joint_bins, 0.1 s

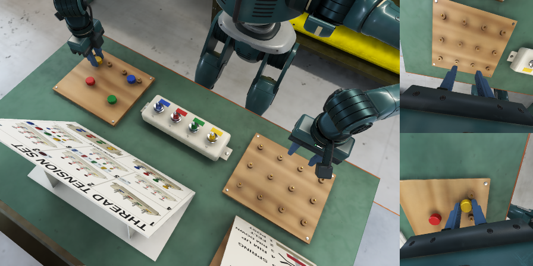R joints 114 72 -125 112 -88 77 -65, 400 -360 32, -1 -1 -100, -98 -21 1, 25. L joints 115 69 -108 111 -79 92 -138, 406 329 129, -1 0 -100, 1 -100 0, 42. Torso joints 359. Base. Camera 734 225 706, -38 -21 -90, -53 85 3

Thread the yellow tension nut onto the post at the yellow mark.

130 128 130 129 130 132 128 38 128 128 128 128 128 128 128 98 128 128 128 128
